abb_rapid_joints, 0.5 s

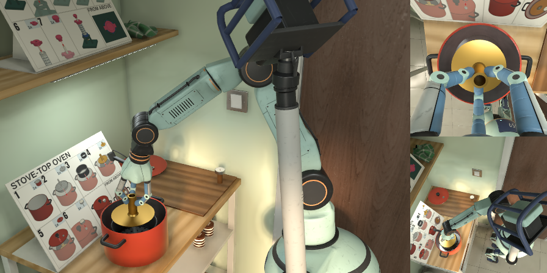R joints -35 12 107 -16 41 154, 421 261 182, 25 5 -97, -31 -94 -12, 21, tips 0 -17 146, 16 10 146, -17 10 146. Torso joints 272. Base. Camera -399 1048 900, 52 -75 -42, -82 -57 0
MoveAbsJ [-34.8,12.4,107.2,-15.6,41.3,153.5], vmax, fine, tool0;
g_MoveTo 21.5;
Set_thumb [0.0,-16.8,145.7];
Set_index [16.4,10.0,146.3];
Set_middle [-17.5,10.2,146.1];
Set_torso [272.4];
Set_base [0.0,0.0,0.0];

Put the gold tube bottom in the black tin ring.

MoveAbsJ [-34.3,16.6,109.6,-17.6,35.3,155.7], vmax, fine, tool0;
g_MoveTo 6.8;
Set_thumb [0.0,-3.4,139.2];
Set_index [-5.4,-0.5,134.3];
Set_middle [3.5,2.2,135.1];
Set_base [0.2,-0.1,0.0];
